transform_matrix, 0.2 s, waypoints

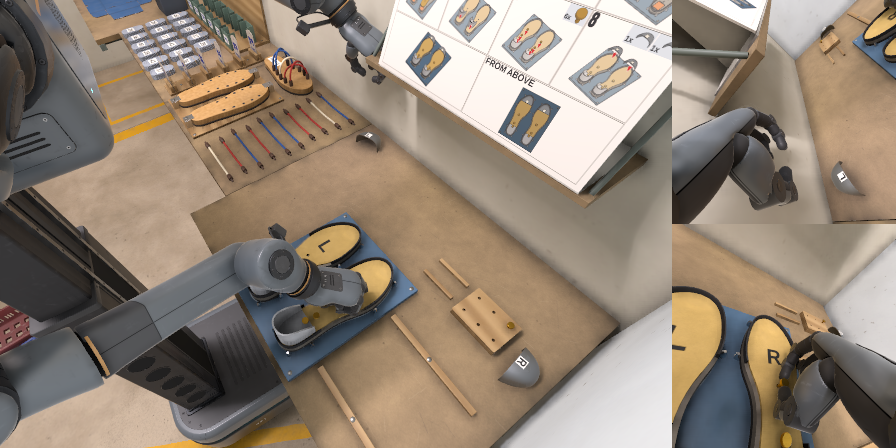R 329 -308 887, 0 0 -100, 89 -45 0, 1, tips 17 33 107, 25 56 109, 6 44 67, -13 41 60. L 653 79 1057, 21 5 -98, -37 93 -3, 12, tips 17 -26 107, 26 -66 109, 6 -44 75, -13 -40 66. Base. Camera 199 -577 1529, 27 54 -79, 86 -51 -6
right matrix: 0.452 0.892 0.000 0.329 0.892 -0.452 0.004 -0.308 0.004 -0.002 -1.000 0.887; gripper: 0.001; thumb: 0.017 0.033 0.107; index: 0.025 0.056 0.109; middle: 0.006 0.044 0.067; ring: -0.013 0.041 0.060
left matrix: -0.904 -0.374 0.208 0.653 -0.372 0.927 0.052 0.079 -0.212 -0.031 -0.977 1.057; gripper: 0.012; thumb: 0.017 -0.026 0.107; index: 0.026 -0.066 0.109; middle: 0.006 -0.044 0.075; ring: -0.013 -0.040 0.066
base: 0.000 0.000 0.000

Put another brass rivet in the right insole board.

right matrix: 0.451 0.892 0.000 0.329 0.892 -0.451 0.004 -0.308 0.004 -0.002 -1.000 0.883; gripper: 0.000; thumb: 0.018 0.035 0.107; index: 0.025 0.053 0.107
left matrix: -0.904 -0.374 0.208 0.653 -0.372 0.927 0.051 0.078 -0.212 -0.031 -0.977 1.057; thumb: 0.017 -0.027 0.107; index: 0.026 -0.067 0.109
